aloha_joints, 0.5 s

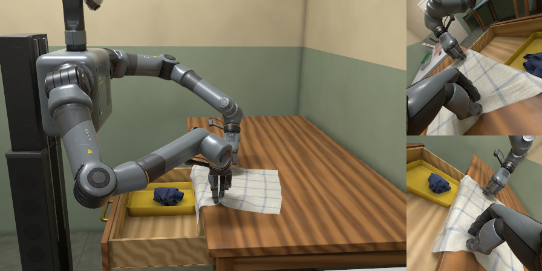R joints 15 42 -28 114 66 -70 -34, 490 -128 817, 0 1 -100, 27 96 1, 11, tips 17 29 124, 24 54 126, 6 58 125, -13 40 67. L joints 69 56 -84 90 123 -50 -71, 545 118 817, 1 -1 -100, 16 99 -1, 10, tips 16 -28 124, 24 -54 125, 6 -55 125, -13 -40 67. Torso joints 644. Base. Camera 382 -1313 1376, 5 96 -29, 100 -5 1
[1.200, 0.984, -1.462, 1.571, 2.145, -0.875, -1.238, 0.11, 0.016, -0.028, 0.124, 0.024, -0.054, 0.125, 0.006, -0.055, 0.125, -0.013, -0.040, 0.067, 0.263, 0.740, -0.487, 1.992, 1.151, -1.228, -0.592, 0.12, 0.017, 0.029, 0.124, 0.024, 0.054, 0.126, 0.006, 0.058, 0.125, -0.013, 0.040, 0.067, 0.644, 0.000, 0.000, 0.000]

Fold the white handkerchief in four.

[1.198, 0.968, -1.462, 1.566, 2.141, -0.869, -1.230, 0.00, 0.017, -0.040, 0.123, 0.023, -0.048, 0.124, 0.006, -0.047, 0.124, -0.013, -0.041, 0.067, 0.273, 0.727, -0.499, 1.977, 1.146, -1.223, -0.590, 0.00, 0.017, 0.037, 0.123, 0.023, 0.048, 0.124, 0.006, 0.047, 0.124, -0.013, 0.040, 0.067, 0.644, 0.000, 0.000, 0.000]
